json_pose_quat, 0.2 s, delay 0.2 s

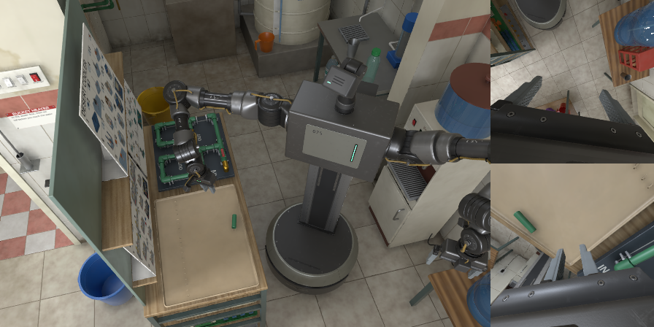R 282 -465 112, -7 18 -98, -4 -98 -18, 29. L 419 446 399, 0 0 -100, 0 100 0, 110. Camera 1038 70 1549, -53 -25 -81, -38 92 -3
{"right": {"position": [0.282, -0.465, 0.112], "rotation": [0.090, -0.995, 0.017, 0.038], "gripper": 0.029}, "left": {"position": [0.419, 0.446, 0.399], "rotation": [0.000, 0.000, -1.000, 0.000], "gripper": 0.110}}

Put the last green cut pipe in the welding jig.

{"right": {"position": [0.323, -0.383, 0.104], "rotation": [0.106, -0.983, -0.116, 0.092]}}
